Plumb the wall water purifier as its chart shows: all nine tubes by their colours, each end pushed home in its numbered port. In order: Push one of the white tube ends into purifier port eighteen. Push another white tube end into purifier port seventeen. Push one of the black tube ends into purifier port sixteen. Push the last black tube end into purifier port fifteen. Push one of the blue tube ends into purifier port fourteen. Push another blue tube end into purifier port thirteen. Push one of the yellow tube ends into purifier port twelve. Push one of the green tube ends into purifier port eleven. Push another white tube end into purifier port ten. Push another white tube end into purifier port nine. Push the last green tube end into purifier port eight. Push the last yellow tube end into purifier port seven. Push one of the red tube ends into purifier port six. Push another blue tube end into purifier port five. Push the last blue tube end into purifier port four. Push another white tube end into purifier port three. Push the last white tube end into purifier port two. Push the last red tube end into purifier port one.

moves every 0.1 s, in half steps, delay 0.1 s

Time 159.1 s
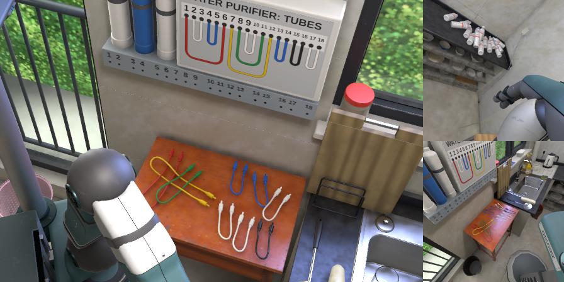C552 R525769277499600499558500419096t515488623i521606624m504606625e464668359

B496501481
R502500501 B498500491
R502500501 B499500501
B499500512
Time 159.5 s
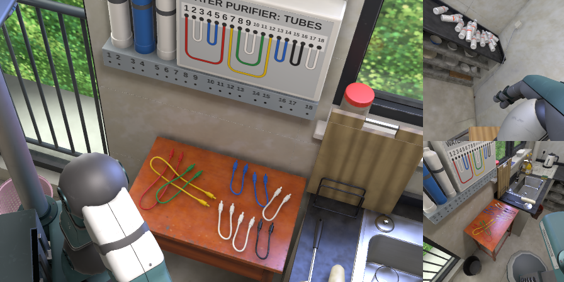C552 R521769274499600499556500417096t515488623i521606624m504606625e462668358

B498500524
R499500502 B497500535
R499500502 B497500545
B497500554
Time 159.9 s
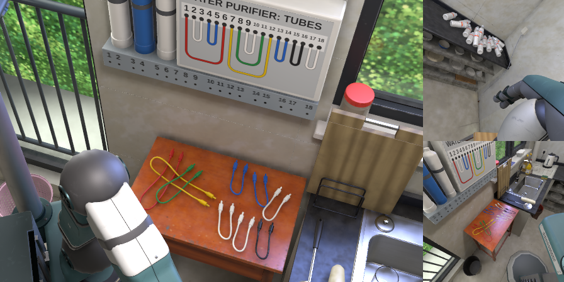C552 R527769281499600499562500421096t515488623i521606624m504606625e462668360

R502500501 B496500563
B495500570
B494500576
R499498502 B494500580
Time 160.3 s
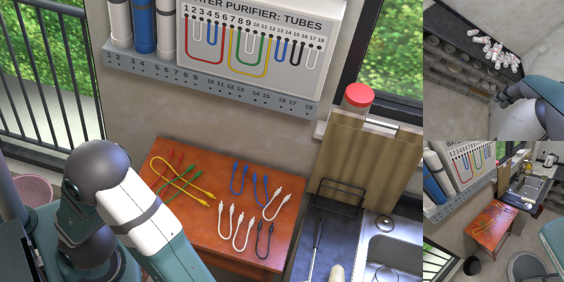C552 R542769299500600499575500434096t515488623i521606624m504606625e463668364

B493500583
R502500501 B493500585
B494500586
B494500585
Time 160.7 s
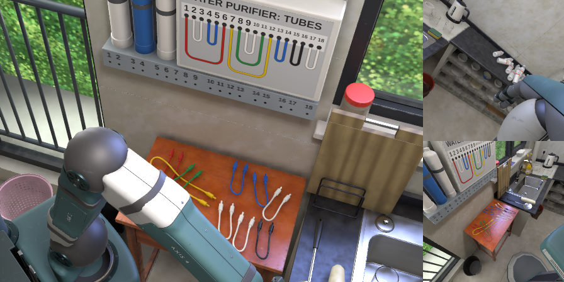C552 R555769329500600499590500456096t515488623i521606624m504606625e462668372

B494500582
B494500578
B494500573
B495500566
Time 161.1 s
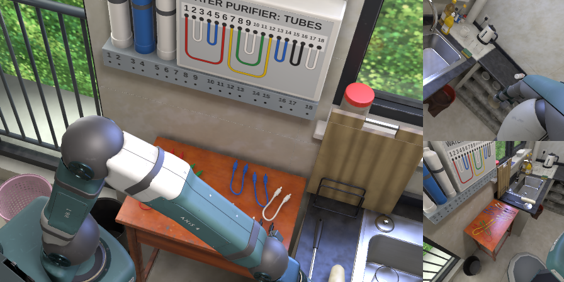C552 R560769353500600499597500474096t515488623i521606624m504606625e460668376

B496500557
B496500548
R502500501 B496500538
B498500528
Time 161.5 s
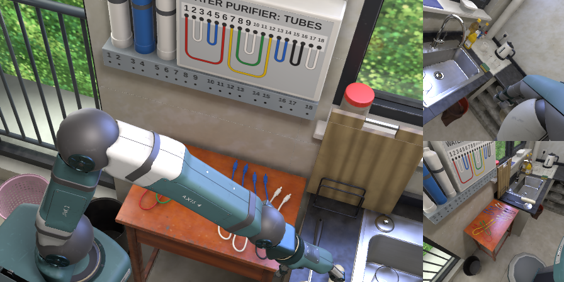C552 R560769372500600499599500490096t515488623i521606624m504606625e458668380

R500500497 B499500516
R501500498
hold
hold
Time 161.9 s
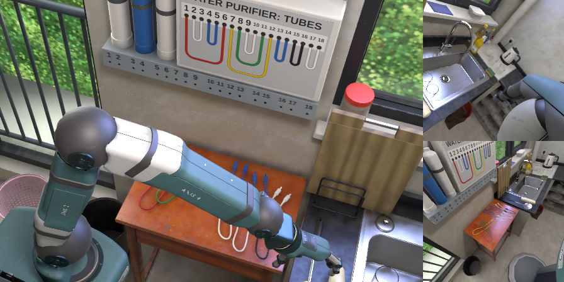C552 R560769377500600499600500494096t515488623i521606624m504606625e457668381

hold
hold
hold
R500504500
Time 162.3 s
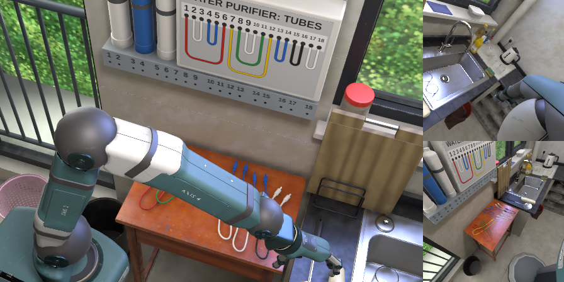C552 R560769376500600499600500494096t515488623i521606624m504606625e457668381

R500512500e500512500
R500522500e500524500
R500534500e497536500
R500542500e500542500
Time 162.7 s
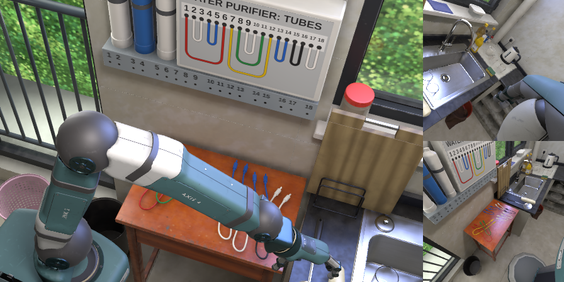C552 R560772376500600499600500494096t515488623i521606624m504606625e457670381

R500552500e504546501
R500554500e506546499
R500550500e503546500
R500544500e500544500
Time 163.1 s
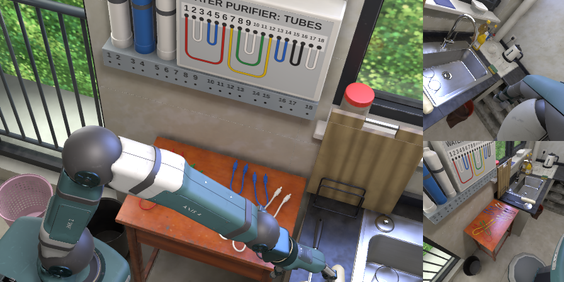C552 R560783376500600499600500494096t515488623i521606624m504606625e458679381

R499542502e500544500
R499544502e500544500
R500542500e500544500
R500544500e500544500
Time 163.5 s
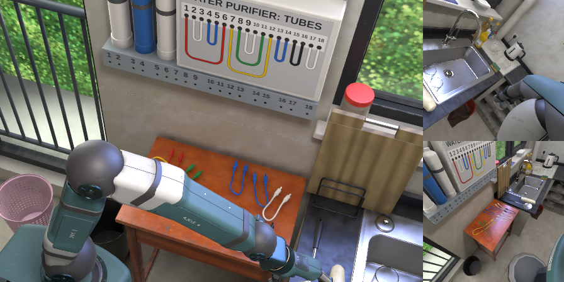C552 R560792376500600499600500494096t515488623i521606624m504606625e458689381

R500544500e500544500
R500544500e500544500
R500542500e500544500
R500542500e500544500
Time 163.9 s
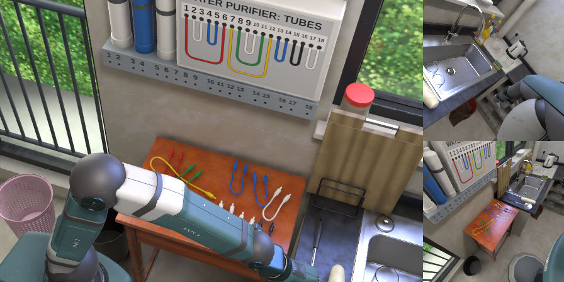C552 R560801376500600499600500494096t515488623i521606624m504606625e458698381

R498542499e500544500
R501542498e500542500
R501542498e500542500
R500542500e500542500
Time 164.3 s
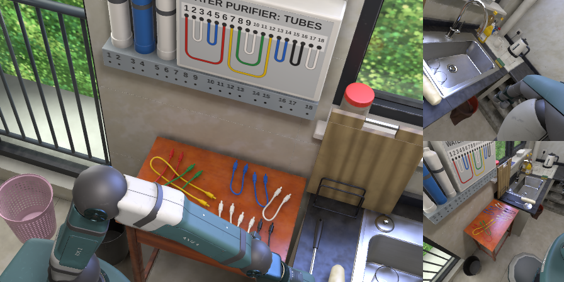C552 R560809376500600499600500494096t515488623i521606624m504606625e458706381

R500542500e497542500
R500542500e497544500
R500538500e496544499
R500528500e493538500
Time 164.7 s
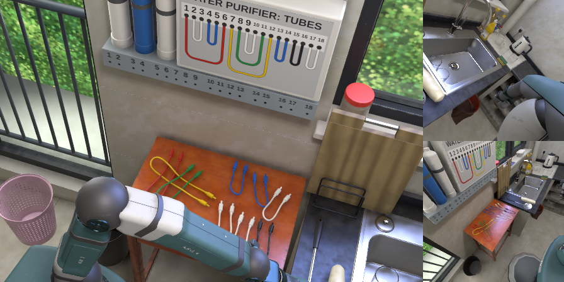C552 R560818376500600499600500494096t515488623i521606624m504606625e458715381

R500516500e494524501
hold
R500502500
hold
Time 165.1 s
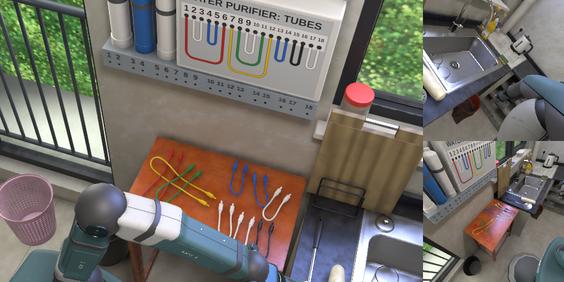C552 R560821376500600499600500494096t515488623i521606624m504606625e457721381

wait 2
R500502500
R500508500e500508500
R500518500e500518500
R499530502e500530500
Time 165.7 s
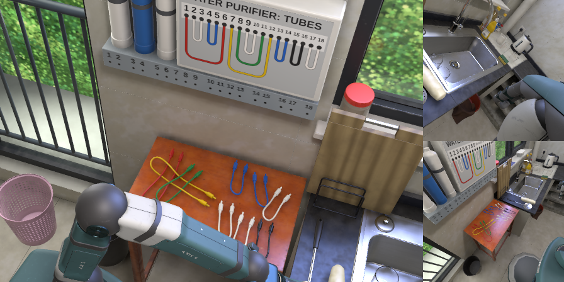C552 R560822376500600499600500494096t515488623i521606624m504606625e457721381

R500538500e500538500
R500548500e503544500
R500556500e507546500
R500552500e506544499
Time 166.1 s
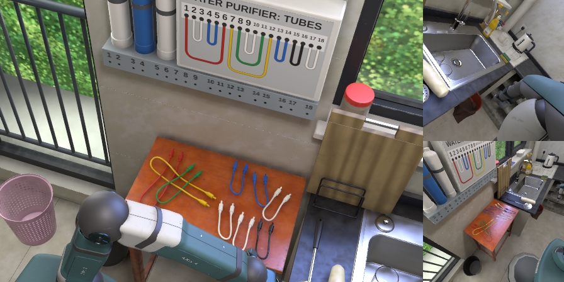C552 R560829376500600499600500494096t515488623i521606624m504606625e457728381

R500546500e503544500
R500542500e500544500
R500544500e500544500
R500540500e497544500
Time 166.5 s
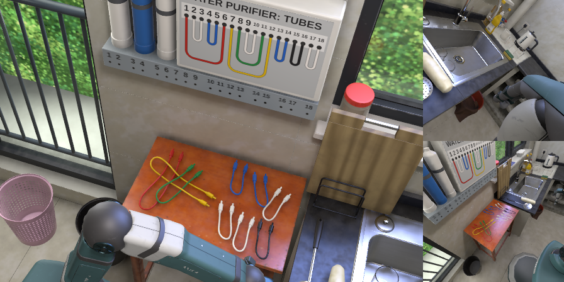C552 R560841376500600499600500494096t515488623i521606624m504606625e458740381

R500542500e497544500
R500544500e500546500
R500548500e502546501
R500546500e500544500
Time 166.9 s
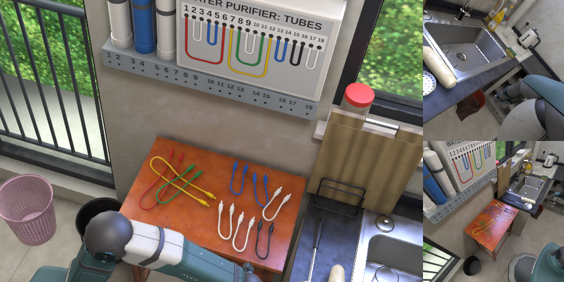C552 R560848376500600499600500494096t515488623i521606624m504606625e458747381

R500542500e500544500
R500544500e500544500
R500544500e500544500
R500542500e500544500
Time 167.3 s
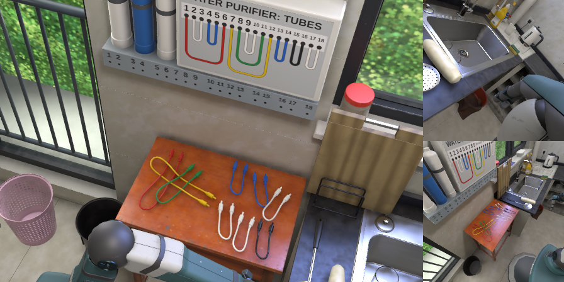C552 R560859376500600499600500494096t515488623i521606624m504606625e458758381

R500540500e497544500
R500546500e500546500
R500546500e500546500
R500544500e498544499
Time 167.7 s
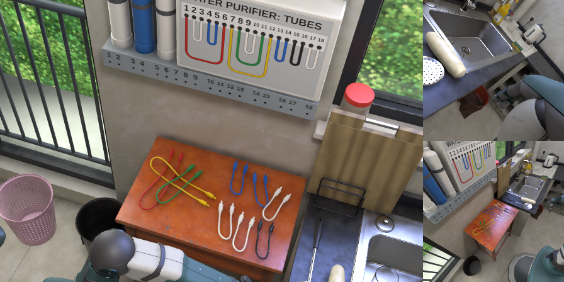C552 R560867376500600499600500494096t515488623i521606624m504606625e458765381

R500534500e494542501
R500524500e493534500
R500512500
hold
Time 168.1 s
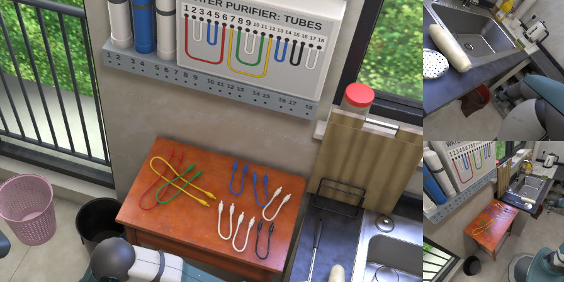C552 R560874376500600499600500494096t515488623i521606624m504606625e457774381

hold
hold
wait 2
Ri499500500m500491500
Ri497500500m500470494
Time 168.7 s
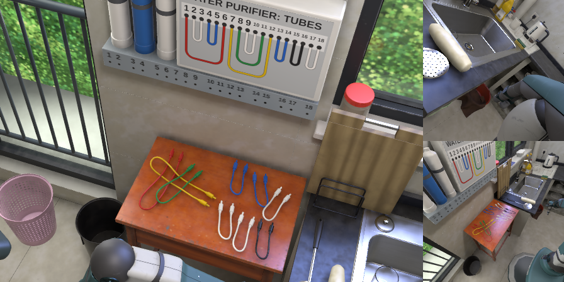C552 R560874376500600499600500494096t515488623i521606624m504606625e457774381

Ri495500500m501447474
Ri495500500m502449453
Rm502470457
Rm501491475
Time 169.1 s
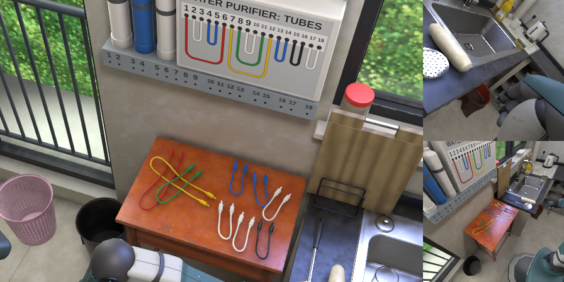C552 R560874376500600499600500494076t515488623i517605624m505553600e457774381

hold
hold
Rm500500499
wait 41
R496500512501500498500t500502501i500498501
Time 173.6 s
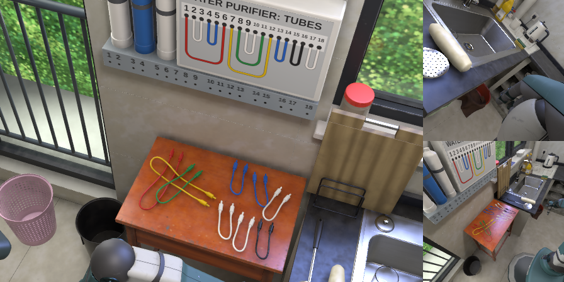C552 R560874376500600499600500494072t515488623i515605624m506544574e457774381

R492498524504500498500t500505501i500496501
R490496533505500496500t500502501i500495502
R489496534507502498500t500506502i500490503m500500499
R489496534507502498500t500505501i500497501m500499500
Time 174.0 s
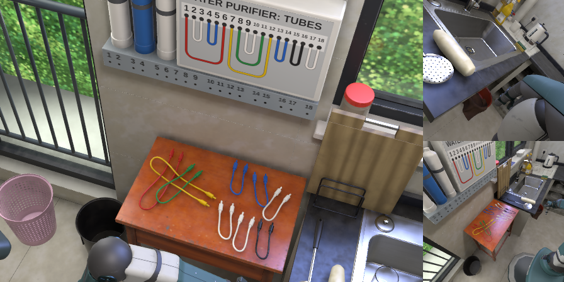C552 R559874381502600502600498493067t515491624i515601625m506544574e456773381

R491496536507500498500t500508502i500492502m500500499
R491498538507500498500t500502499i500501499m500500501
R489498537508500496500t500501499i500500499
R489496537508500496500t500500499i500503499
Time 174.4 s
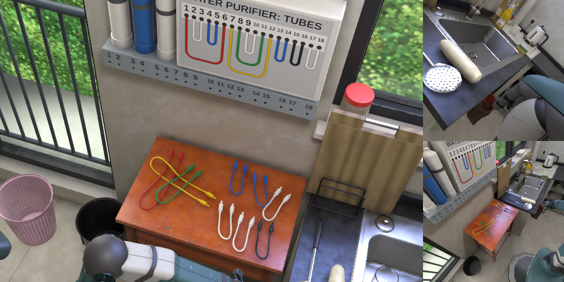C552 R557873388504600506600497493056t516498625i515594627m506544574e453773382

R489496537507500498500t500503499i500498498
R489496537507500498500t500504500i500497498
R489496537507500498500t500505500
R489496537508500496500t500506500
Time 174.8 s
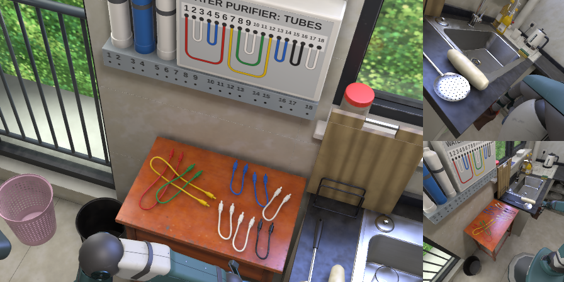C552 R555872397507599512600494492050t516501624i515590626m506544575e450772384

R489498537508500499500i500495500
R489498537508500499500t500505500
R489498537508500499500t500505500i500495500
R489498537510500497500t500505500i500495500
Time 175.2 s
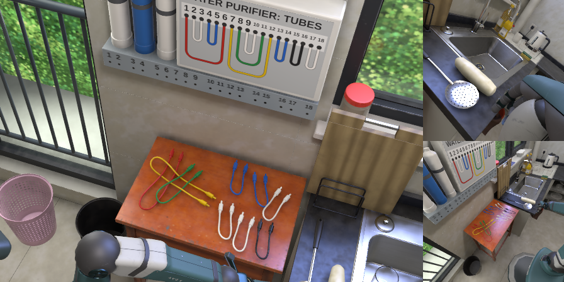C552 R553872404508598517599493492042t516508624i515585625m506544575e448772384

R490498540510500497500t500504500i500495500
R490498540508500499500t500504500i500495500
R489498542508498499500t500504500i500495500
R487500543510498497500i500496500
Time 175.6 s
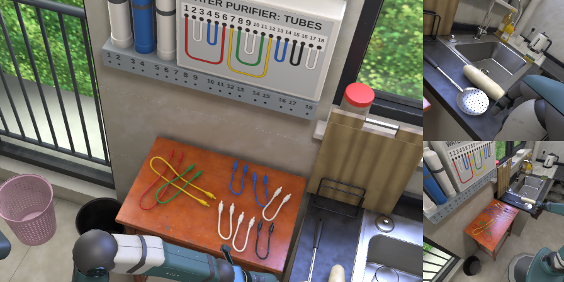C552 R551872411509597522599493491035t516512624i516580625m506544575e447772385

R486502545510498497500t500504500i500495500
R487504548511500498500t500504500i500496500
R486504552513500500500t500504500i500495500
R483506555513498500500t500504500i500496500
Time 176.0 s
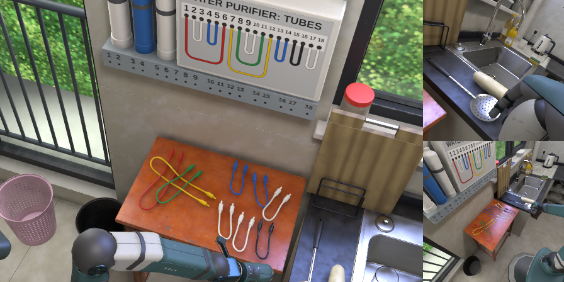C552 R548872421511595530599491491027t516517624i516574625m506544575e447772386

R481506561514498498500t500504500i500495500
R480510570516498499500t499504500i499496500
R478516579520498500500t499504500i499495500
R476524592522498501500t500504500
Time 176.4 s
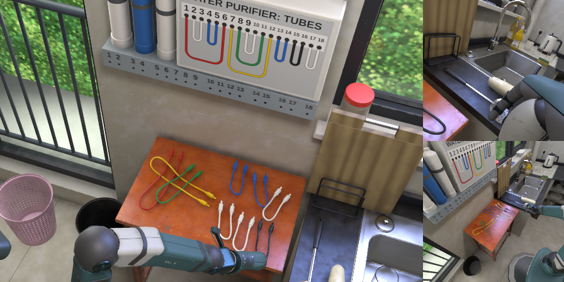C552 R545873433511591539599491492021t515521624i515569626m506544575e448772388

R471532604526498502500t500505500
R467540616529496505500t500505500
R465546619529496505500t500504499i501495499m500500499
R467546616529496505500t501508498i502490497m500500497
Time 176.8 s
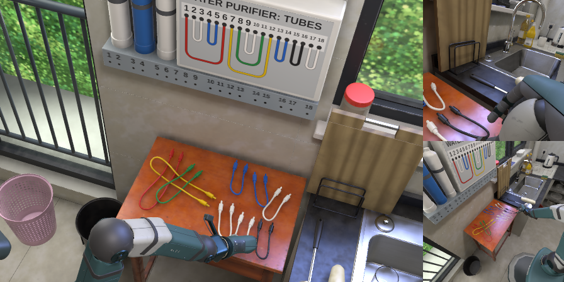C552 R539881458508582557600495493013t515527624i515566625m506544575e457775397

R469542607528498506500t500501500i500501500m500500499
R472536589524498505500i499504501m500500501
R478530571518498506500
R485522554514498505500
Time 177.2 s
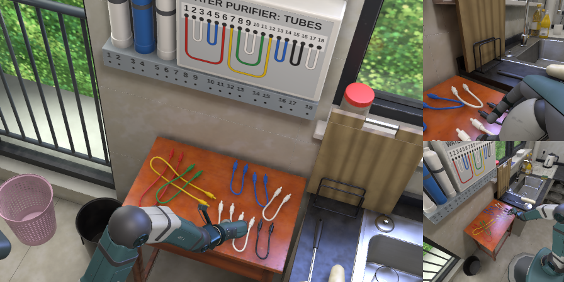C552 R535888475505573568600499494011t515528624i515565625m506544574e464779406

R488514536510500503500
R493508520
hold
R499500502500500500500
